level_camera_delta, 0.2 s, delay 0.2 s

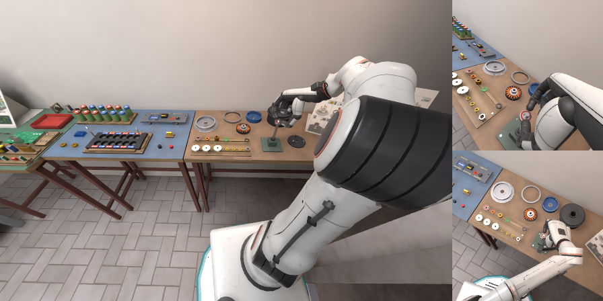R 235 426 543, -30 95 -12, -37 0 93, 12, tips 24 42 155, 25 88 157, 9 64 90, -15 61 80, -31 59 73. Base. Head -9 49. Camera 1416, 0 75 66, 100 0 0

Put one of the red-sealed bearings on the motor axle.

R500562499500500500488t501510496i501491496m500500500r500500499l501500500 B500500500
